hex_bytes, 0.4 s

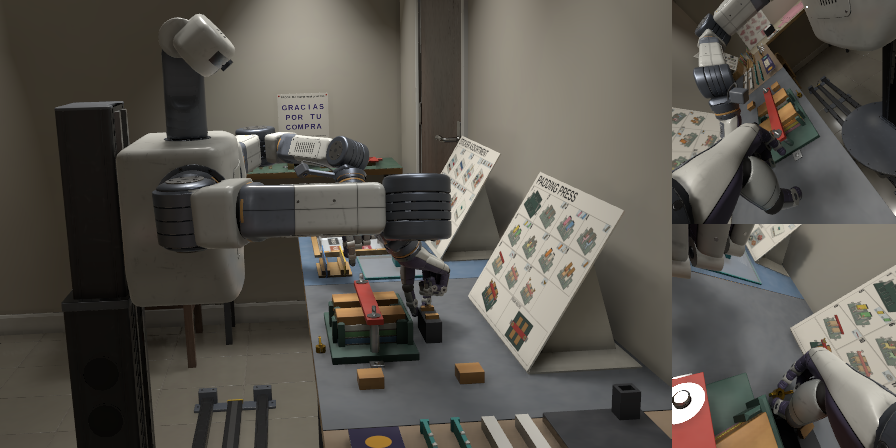R 150 498 1538, 0 100 0, 73 0 69, 5, tips 15 32 124, 16 59 125, 6 44 69, -9 40 61, -20 39 55. L 17 420 1654, 0 100 -1, -13 1 99, 33, tips 15 -14 124, 15 -80 125, 6 -44 74, -10 -40 66, -22 -39 60. Base. Camera 1328, -1 21 98, 100 3 0

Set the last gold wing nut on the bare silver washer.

7736504E77F7801609FFF8008008008008008008018027D87FB8047DB7F980F7E383575D802800800800A9A800800800800800800800800800800800800800800800800800800
